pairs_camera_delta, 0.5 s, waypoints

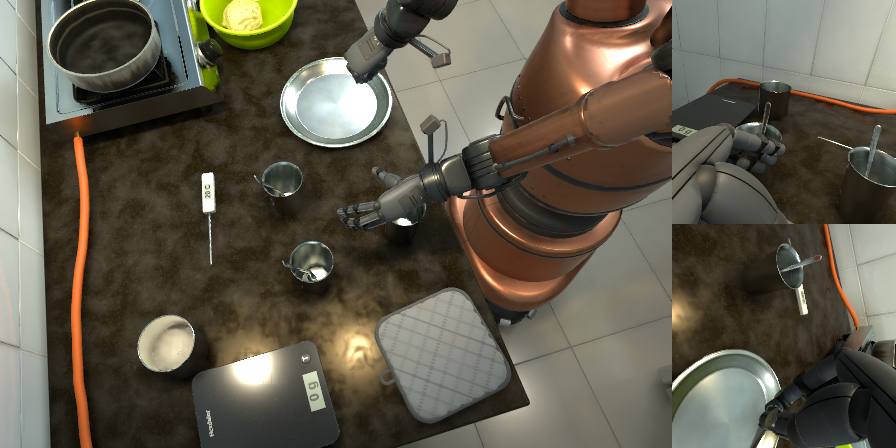R 57 -266 891, 8 5 100, -90 44 5, 0, tips 13 36 104, 14 46 105, 5 38 53, -9 36 47. L 41 -52 828, -64 -18 75, 58 -75 32, 81, tips 13 11 103, 17 -88 105, 3 -90 106, -11 -90 102. Camera 872, -4 -42 -91

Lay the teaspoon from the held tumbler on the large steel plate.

R: position x=+0 y=+9 z=+105 rotation rx=+7.9 ry=-4.9 rz=-3.9 thumb thumb_x=+2 thumb_y=+11 thumb_z=-4 index index_x=+1 index_y=-11 index_z=-4 middle middle_x=+0 middle_y=+0 middle_z=+0 ring ring_x=+0 ring_y=+0 ring_z=+0 | L: position x=-82 y=-13 z=+25 rotation rx=-0.5 ry=-1.0 rz=-1.1 thumb thumb_x=+0 thumb_y=+1 thumb_z=+0 index index_x=+0 index_y=-1 index_z=+0 middle middle_x=+0 middle_y=+0 middle_z=+0 ring ring_x=+0 ring_y=+1 ring_z=+0
